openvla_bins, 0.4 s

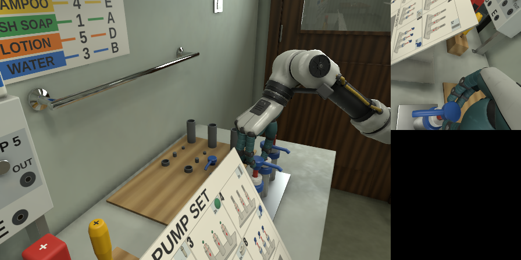R 141 67 635, 3 90 43, -86 24 -45, 24, tips 15 24 124, 24 64 125, 6 63 125, -10 43 56, -22 42 51. Base. Camera 515, -3 -90 -43

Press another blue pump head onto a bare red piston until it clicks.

128 128 128 128 128 128 68 125 109 133 130 139 131 129 138 132 128 128 128 128 128 128 128 128 128
